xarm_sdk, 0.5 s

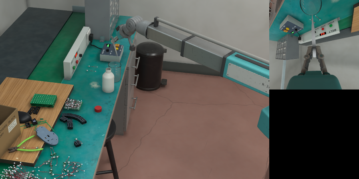R 215 -980 240, 12 -69 -71, 99 16 1, 8. Camera 1305 529 1156, -53 -65 -55, -79 61 5
arm.set_servo_cartesian([214.9, -979.7, 240.5, 179.5, 44.4, 99.0])
arm.set_gripper_position(102)

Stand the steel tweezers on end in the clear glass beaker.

arm.set_servo_cartesian([214.7, -979.7, 198.1, 179.4, 44.5, 98.9])
arm.set_gripper_position(6)
